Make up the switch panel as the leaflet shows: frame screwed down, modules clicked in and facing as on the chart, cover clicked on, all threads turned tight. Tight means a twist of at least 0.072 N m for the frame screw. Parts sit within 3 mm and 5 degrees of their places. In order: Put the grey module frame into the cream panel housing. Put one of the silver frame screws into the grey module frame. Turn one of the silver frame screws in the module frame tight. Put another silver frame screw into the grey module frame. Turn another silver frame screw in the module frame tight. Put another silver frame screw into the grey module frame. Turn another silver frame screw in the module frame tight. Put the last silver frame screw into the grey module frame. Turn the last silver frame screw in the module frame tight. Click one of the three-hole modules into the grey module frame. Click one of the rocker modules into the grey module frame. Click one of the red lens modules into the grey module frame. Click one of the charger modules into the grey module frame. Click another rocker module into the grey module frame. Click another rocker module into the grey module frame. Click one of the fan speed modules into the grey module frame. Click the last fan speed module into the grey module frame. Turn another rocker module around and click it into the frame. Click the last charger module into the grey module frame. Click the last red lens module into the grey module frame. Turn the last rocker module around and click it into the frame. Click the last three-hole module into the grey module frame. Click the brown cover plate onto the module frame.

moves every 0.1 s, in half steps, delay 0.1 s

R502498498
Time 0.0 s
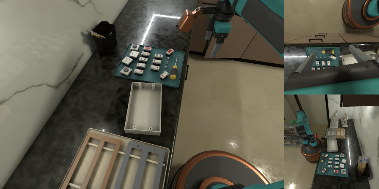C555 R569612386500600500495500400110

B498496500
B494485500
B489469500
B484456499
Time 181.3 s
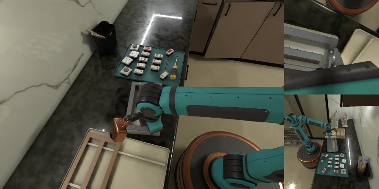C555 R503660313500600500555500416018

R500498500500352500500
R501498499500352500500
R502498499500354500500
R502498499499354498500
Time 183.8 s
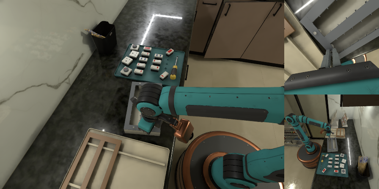C555 R503661313500600500550500586008

R500498500500542500500
R500498500500584500500
R501498502501620502500
R501498502500638503500
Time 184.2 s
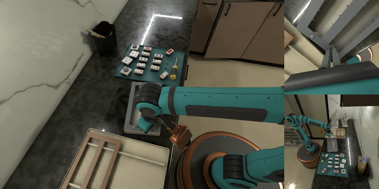C555 R503661313501600500578499563008

R502498501500644503500
R502498501499646502500
R502498501499644502500
R502498500500644502500
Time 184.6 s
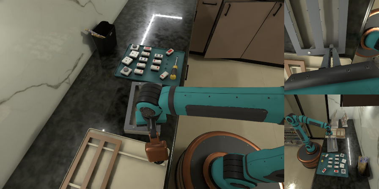C555 R503661313500600500599500487008

R502498500500644502500
R503498501501646502500
R503498501501646502500
R503498500501644501500
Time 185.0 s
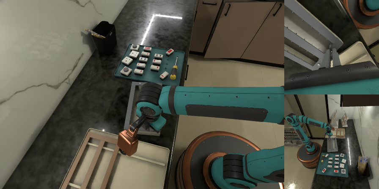C555 R503661313500600499558500419008

R503498500501644498500
R502496501501644498500
R502496500500644500500
R502496500502644500500
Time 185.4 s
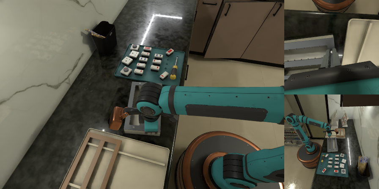C555 R503661313500600499481499402008

R502496500502644500500
R502496499502644499500
R503496501502644499500
R503496500501644499500
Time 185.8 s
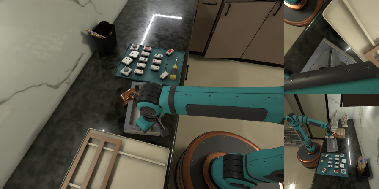C555 R503661313500600500415499447008

R503496499501644498500
R503496499501644498500
R502496500500644500500
R502496500500644500500
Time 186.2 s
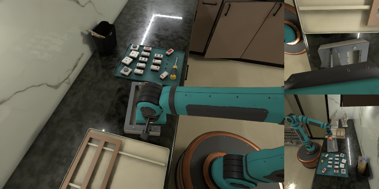C555 R503661313500600500403500525008

R502496499500644500500
R502496499499642498500
R502496499499642498500
R501496498498644499500
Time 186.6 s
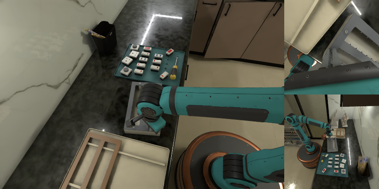C555 R503661313500600500451500587008

R501496498500628500500
R502496501500586500500
hold
hold
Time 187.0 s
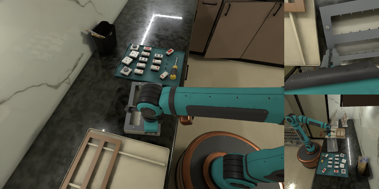C555 R503661313500600500506500600008

hold
hold
R502496500500500500510
hold
hold
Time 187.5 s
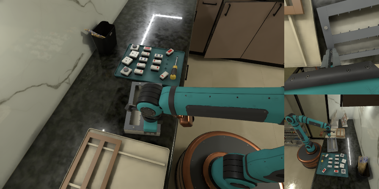C555 R503661313500600500507500600018

hold
R502498500500498500500
R502498500500464500500
R502498500500420500500
R500498500500380500500
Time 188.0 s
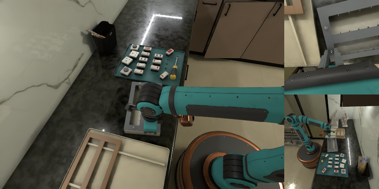C555 R503661313500600500499500600018

R500498498500362500500
R501498498500358500500
R503498499500356500500
R503498500500356500500
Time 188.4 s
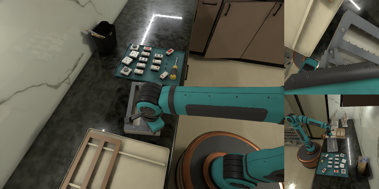C555 R503661313500600500430500572018

R503498500501356502500
R502498499501356502500
R502498499501356502500
R502498500500356500500
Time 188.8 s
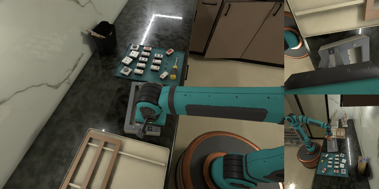C555 R503661313500600500400500498018

R502498500500356500500
R503498499500356500500
R503498499499356502500
R501498499499356501500
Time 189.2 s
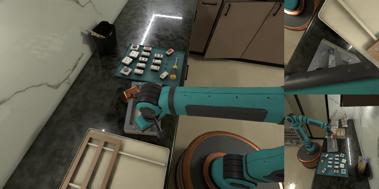C555 R503661313500600500433501426018

R502498499498356501500
R500498500500356500500
R502498500500356500500
R502498500500356500500
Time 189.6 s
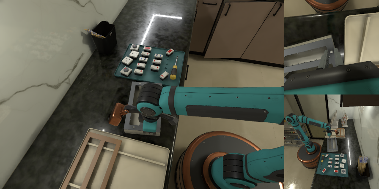C555 R503661313500600500508500400018

R502498500498358500500
R502498501498358499500
R502498501498356499500
R501498499500356500500
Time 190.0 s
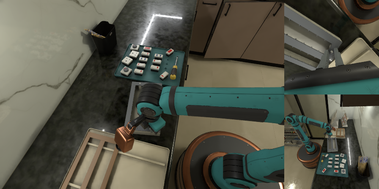C555 R503661313500600500577500437018

R502498499500356500500
R502498499500356500500
R502498500500356498500
R502498500500356498500
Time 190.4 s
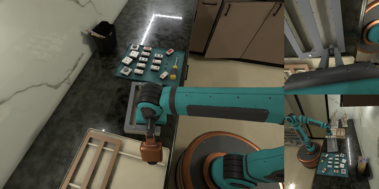C555 R503661313499600500599501513018

R500498500500356498500
R500498500500370500500
R501498498500410500500
hold
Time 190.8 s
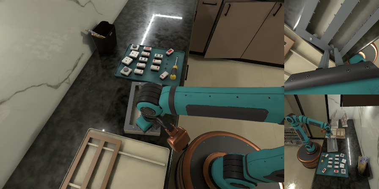C555 R503661313500600500561500579018

hold
hold
hold
R503498501500500500482
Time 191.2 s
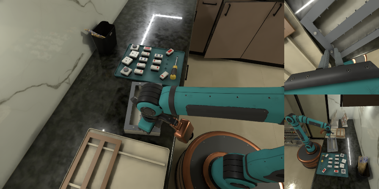C555 R503661313500600500551500586018

hold
hold
hold
R502498499500502500500
R502498499500534500500
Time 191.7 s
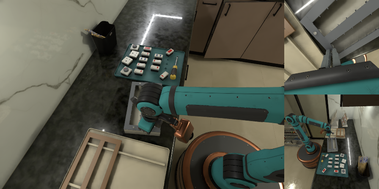C555 R503661313500600500551500586008

R502498499500576500500
R503498501500616500500
R501498502500636500500
R502498501500642500500
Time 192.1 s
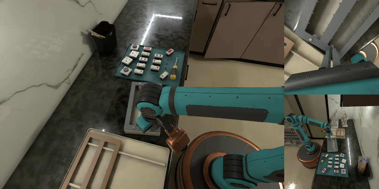C555 R503661313500600500587500549008

R502498501500644500500
R502496501500644500500
R502496500500644502500
R502496500500644502500
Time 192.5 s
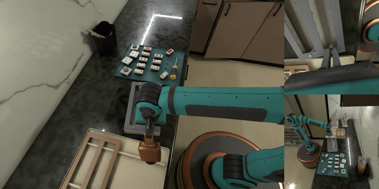C555 R503661313501600500596499470008

R502496499501644502500
R503496501501644502500
R503496500501644502500
R502496501502644501500
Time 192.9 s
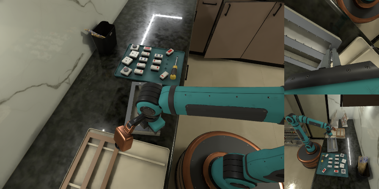C555 R503661313500600499544500410008

R502496501503644499500
R502496500502642500500
R502496500502642500500
R502496500502644500500
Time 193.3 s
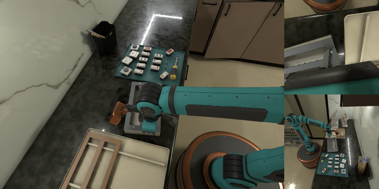C555 R503661313500600500465500406008

R502496499500644500500
R503496501500644500500
R503496500500644500500
R503496499501644498500
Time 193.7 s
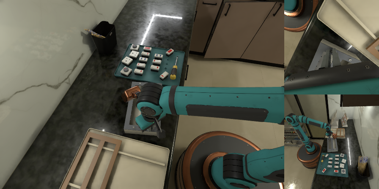C555 R503661313499600500408499461008

R503496499501644498500
R502496500500644498500
R502496500500644498500
R502496500500644498500
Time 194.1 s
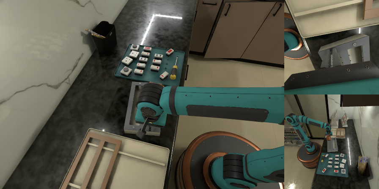C555 R503661313499600500409499540008

R502496499500644500500
R502496499500644500500
R501496499500644500500
R503496499498634499500
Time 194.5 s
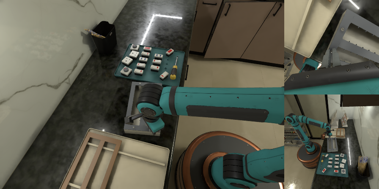C555 R503661313500600501467499594008

R502496501498594499500
R502496500498550500500
hold
hold
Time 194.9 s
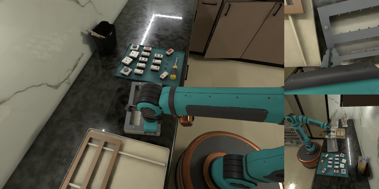C555 R503661313500600500507500600008

hold
R502496500500500500510
hold
hold
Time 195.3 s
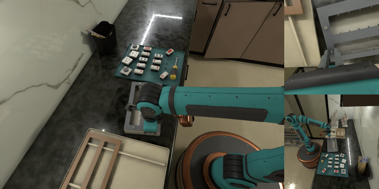C555 R503661313500600500508500600018

R502496500500472500500
R500494500500430500500
R502492500500390500500
R502492498500368500500
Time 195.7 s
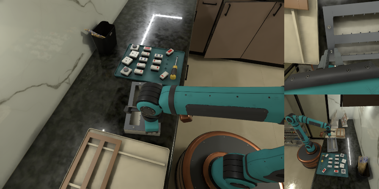C555 R503660313500600500478500598018

R502492498500360500500
R501492498500358500500
R500492500502358501500
R501494499501358501500
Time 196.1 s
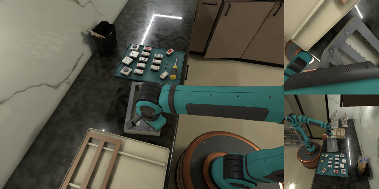C555 R503659313501600500415501553018

R502496499501358502500
R502498499500358500500
R502498500500358500500
R502498500500358500500
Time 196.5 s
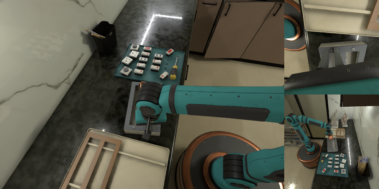C555 R503659313501600500403501475018

R502498500500358502500
R503498499499360502500
R503498500499360502500
R503498500500360500500
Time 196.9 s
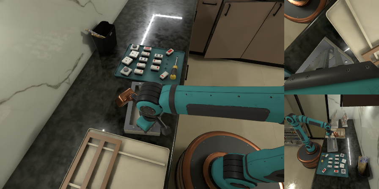C555 R503659313500600500450500413018

R503498501500358500500
R502498499500358500500
R502498500498358500500
R502498500498358500500
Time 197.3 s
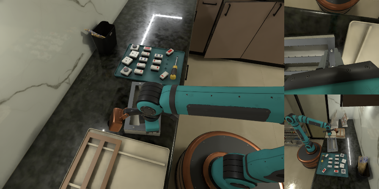C555 R503659313500600501528501404018

R502498501498358499500
R500498500500358500500
R501498498500360500500
R502498499500360500500
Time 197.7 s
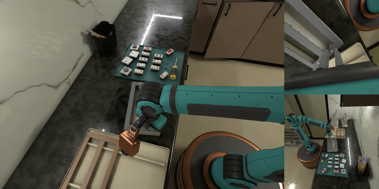C555 R503659313499600500588501453018

R502498499499360498500
R502498499499358498500
R500498500500372498500
R502498500500412500500
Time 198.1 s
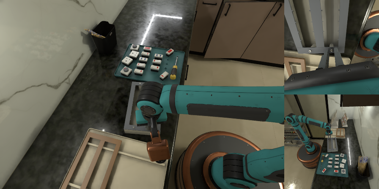C555 R503659313500600500596500529018

R502498501500454500500
hold
hold
hold
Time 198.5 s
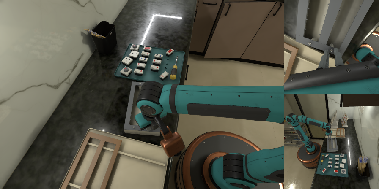C555 R503659313500600500588500548018

R501498498500500500482
hold
hold
hold
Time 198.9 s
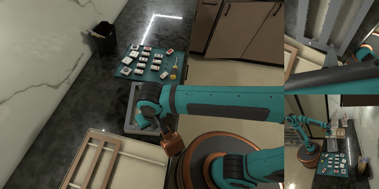C555 R503659313500600500588500548000

R502504501500502500500
R502510501500524500500
R503514499500552500500
R503516499500580500500
R503520499500592500500
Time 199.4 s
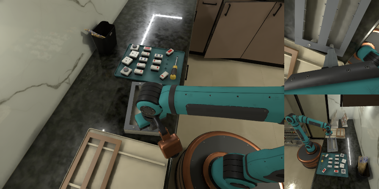C555 R503660313500600500594500534000

R502524499500598500500
R502530498500598500500
R502532498500600500500
R502534500500600500500
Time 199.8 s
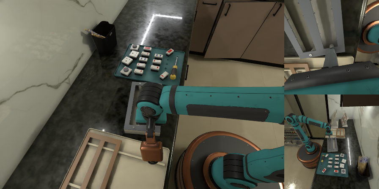C555 R503660313499600500598501480000

R502534499500600500500
R502536499499598498500
R502536499499598498500
R502536499499598498500
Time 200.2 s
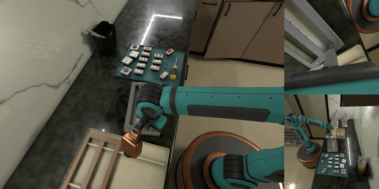C555 R503660313500600501573501431000

R501536499500598500500
R500538500500598500500
R500536500500600500500
R500536500498600499500
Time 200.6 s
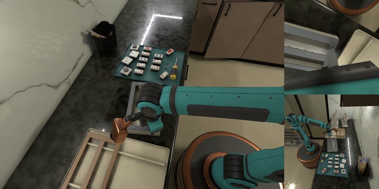C555 R503660313499600500526501403000

R500538500500600500500
R500538500500598498500
R500536500500598498500
R500536500500598498500
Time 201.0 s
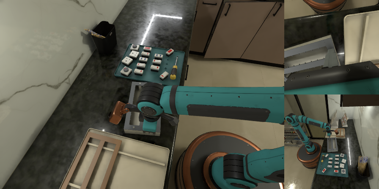C555 R503660313499600500470500404000

R500536500500600500500
R500538500500600500500
R501538502500600500500
R501536501500598497500
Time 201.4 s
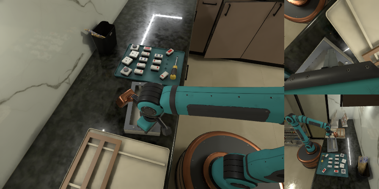C555 R503660313499600500424499435000

R502536501500598497500
R502538501499598497500
R502538501501598498500
R502538500500600498500
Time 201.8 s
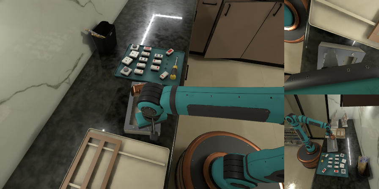C555 R503660313499600500401499484000

R502536500500600498500
R502536500498600498500
R502538502497598496500
R503538501499598496500
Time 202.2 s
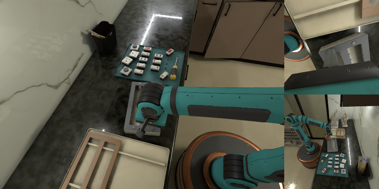C555 R503660313498600500408498539000

R503538501498598496500
R503536501501600497500
R503538500499600499500
R503538500500600497500
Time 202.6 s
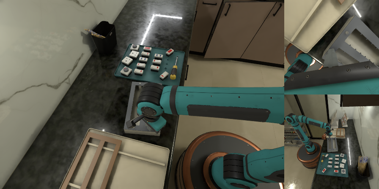C555 R503660313499600501442499581000

R503538499498592499500
R503536499499584497500
R502538499499568498500
R500538498498552498500
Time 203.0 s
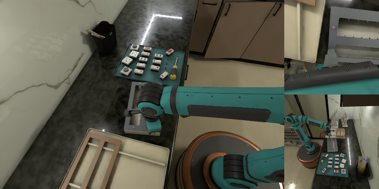C555 R503660313499600501489499599000

R500538500498532498500
hold
hold
hold
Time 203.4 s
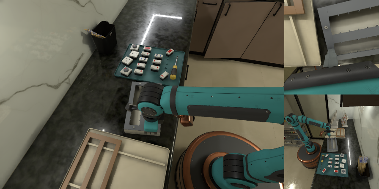C555 R503660313499600501507499600000

hold
R500502500
hold
R500490498
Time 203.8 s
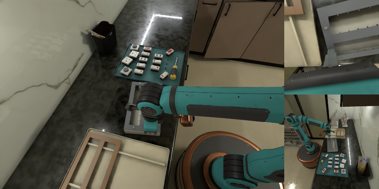C555 R503660313500600500507500600000

R500476498500500500522
R502474498
hold
hold
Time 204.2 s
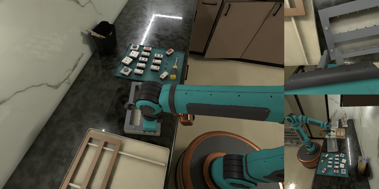C555 R503657313500600500508500600022

R502496500
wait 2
R500468504
R499442514
R492432553500496500500
